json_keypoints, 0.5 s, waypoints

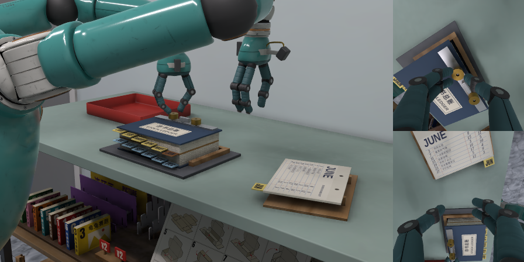R 512 -366 169, 0 0 -100, -100 -2 0, 50, tips 0 -34 146, 12 33 147, -12 33 147. L 548 -87 108, 0 1 -100, 85 -53 0, 19, tips 0 19 145, 12 -18 146, -12 -17 147. Base. Camera -365 -964 406, 72 63 -28, 66 -75 1
{"right": {"points": [512.1, -366.1, 288.8, 546.6, -365.6, 168.6, 476.7, -367.1, 168.9], "thumb": [0.0, -33.9, 145.5], "index": [11.5, 33.1, 146.6], "middle": [-11.5, 33.1, 146.6]}, "left": {"points": [547.7, -87.7, 228.4, 564.9, -97.0, 108.4, 531.5, -76.3, 108.4], "thumb": [0.0, 18.6, 145.2], "index": [11.5, -17.9, 146.4], "middle": [-11.5, -17.5, 146.6]}, "base": [0.0, 0.0, 0.000]}

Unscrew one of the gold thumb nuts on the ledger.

{"right": {"points": [512.1, -366.0, 288.5, 546.5, -365.4, 168.4, 476.6, -367.0, 168.7], "thumb": [0.0, -33.9, 145.6], "index": [11.5, 32.6, 146.9], "middle": [-11.5, 32.6, 146.9]}, "left": {"points": [546.4, -88.4, 227.3, 544.4, -107.6, 107.2, 548.4, -68.4, 107.3], "thumb": [0.0, 18.7, 145.2], "index": [11.5, -18.0, 146.3], "middle": [-11.5, -17.8, 146.7]}}
